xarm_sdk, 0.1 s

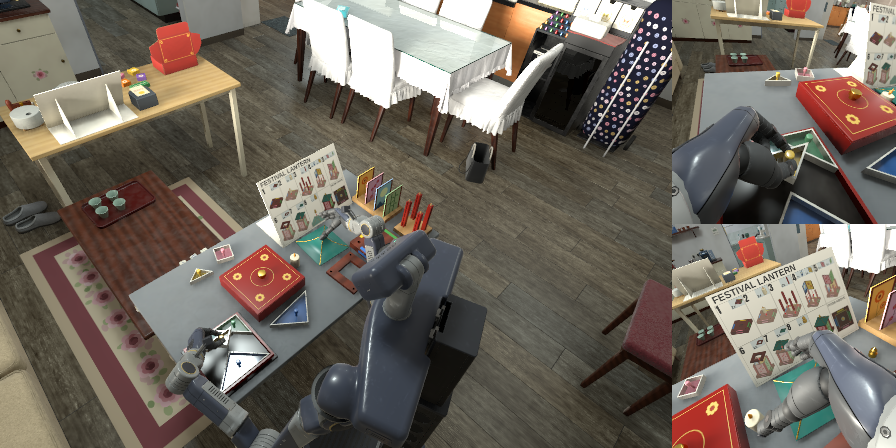R 419 -404 206, 69 33 -64, 43 -90 -1, 96, tips 15 -12 123, 21 106 124, 4 106 125, -13 107 122, -28 104 102. L 542 101 88, -28 -64 -72, -91 42 -1, 3, tips 15 -34 124, 16 -58 126, 7 -45 63, -10 -43 56, -22 -42 51. Base. Camera -6 542 1315, 25 -64 -73, -91 -42 5
right.set_servo_cartesian([418.6, -404.4, 206.1, -179.5, -49.9, 24.8])
right.set_gripper_position(850)
right.move_thumb(15.0, -12.1, 123.1)
right.move_index(21.1, 105.7, 124.2)
right.move_middle(3.9, 106.3, 125.3)
right.move_ring(-12.5, 106.7, 121.6)
right.move_little(-28.2, 104.4, 102.2)
left.set_servo_cartesian([542.0, 100.9, 88.0, -179.0, -43.9, -115.3])
left.set_gripper_position(27)
left.move_thumb(15.4, -33.5, 124.2)
left.move_index(16.0, -57.9, 125.8)
left.move_middle(6.7, -45.3, 63.1)
left.move_ring(-10.1, -43.3, 55.6)
left.move_little(-22.1, -42.3, 50.7)
base.move(0.0, 0.0, 0.0)

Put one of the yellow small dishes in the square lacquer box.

right.set_servo_cartesian([418.6, -404.6, 206.1, -179.5, -49.9, 24.8])
right.move_thumb(14.9, -12.0, 123.1)
left.set_servo_cartesian([540.8, 102.4, 82.5, -179.1, -43.9, -116.3])
left.set_gripper_position(0)
left.move_thumb(16.2, -43.6, 121.5)
left.move_index(17.5, -47.8, 122.5)
left.move_middle(6.6, -44.7, 63.6)
left.move_ring(-10.4, -42.7, 55.6)
left.move_little(-21.7, -42.3, 50.6)
base.move(-0.1, -0.1, 0.0)
